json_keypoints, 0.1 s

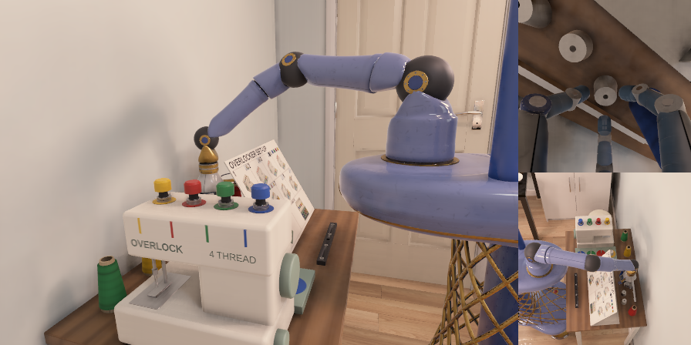R 630 -52 52, 0 0 -100, -8 100 0, 42, tips 0 -29 146, 25 14 146, -25 14 147. Base. Camera 161 794 414, 33 -92 -23, -94 -33 -4
{"arm": {"points": [630.5, -51.3, 171.6, 633.0, -82.3, 51.7, 627.9, -21.0, 51.5], "thumb": [0.0, -28.9, 146.4], "index": [24.5, 14.1, 146.4], "middle": [-25.3, 14.4, 146.7]}, "base": [0.0, 0.0, 0.000]}

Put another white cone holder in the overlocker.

{"arm": {"points": [629.4, -50.6, 158.5, 632.1, -81.5, 38.6, 627.0, -20.4, 38.4], "thumb": [0.0, -28.2, 146.4], "index": [24.6, 14.1, 146.4], "middle": [-24.9, 13.8, 146.7]}}
